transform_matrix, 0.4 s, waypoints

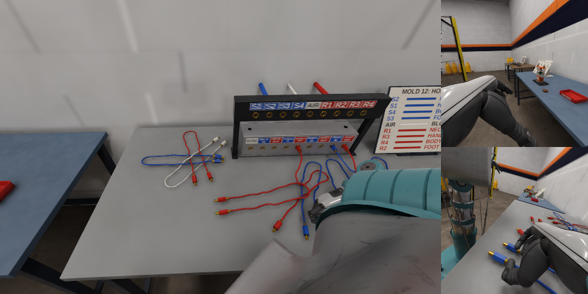R 89 -486 856, -23 41 -88, 75 65 11, 14, tips 18 26 107, 17 67 108, 6 43 74. L 394 476 1064, 68 -21 -70, -52 -82 -25, 72, tips 15 12 123, 16 -106 124, 6 -44 74. Base. Head -42 42. Camera 106 -56 1449, 55 -50 -67, -67 -74 0
right matrix: -0.620 0.750 -0.230 0.089 0.638 0.653 0.408 -0.486 0.456 0.106 -0.883 0.856; gripper: 0.014; thumb: 0.018 0.026 0.107; index: 0.017 0.067 0.108; middle: 0.006 0.043 0.074
left matrix: 0.521 -0.519 0.678 0.394 -0.537 -0.816 -0.212 0.476 0.663 -0.254 -0.704 1.064; gripper: 0.072; thumb: 0.015 0.012 0.123; index: 0.016 -0.106 0.124; middle: 0.006 -0.044 0.074
base: 0.000 0.000 0.000
head: -0.733 0.735

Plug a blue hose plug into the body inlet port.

right matrix: -0.667 0.737 -0.113 0.074 0.601 0.621 0.503 -0.470 0.441 0.268 -0.857 0.833
head: -0.732 0.734
